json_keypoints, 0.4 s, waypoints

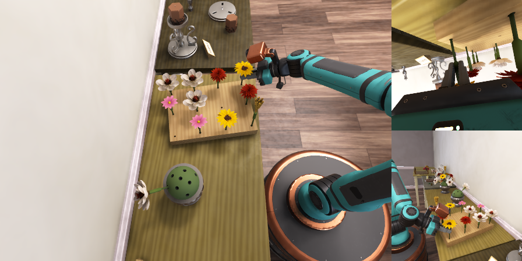R 496 -378 103, 88 -1 -47, 1 100 0, 10. Base. Camera 484 285 888, 18 -42 -89, -97 -22 -9
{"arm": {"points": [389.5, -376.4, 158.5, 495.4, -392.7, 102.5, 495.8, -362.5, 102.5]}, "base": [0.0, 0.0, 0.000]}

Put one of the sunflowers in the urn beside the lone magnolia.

{"arm": {"points": [395.3, -356.0, 224.2, 501.2, -367.1, 167.9, 501.4, -347.0, 168.0]}, "base": [0.0, 0.1, 0.000]}
